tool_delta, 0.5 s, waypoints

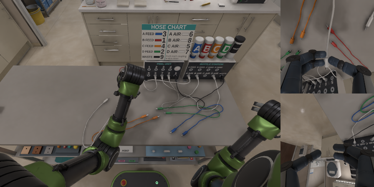R 584 552 307, 33 72 61, -91 6 42, 27, tips 0 -22 129, 12 21 131, -12 21 131. L -49 605 428, 13 99 10, -77 3 64, 4, tips 0 10 126, 12 -10 130, -12 -12 130. Base. Head 0 54. Camera 1566, 0 81 58, 100 -1 0

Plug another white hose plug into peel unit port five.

R501493506500500500499t500500500i500499500m500501500 L495495500500500500496t500483488i500515491m500516491 B500393500 E501500
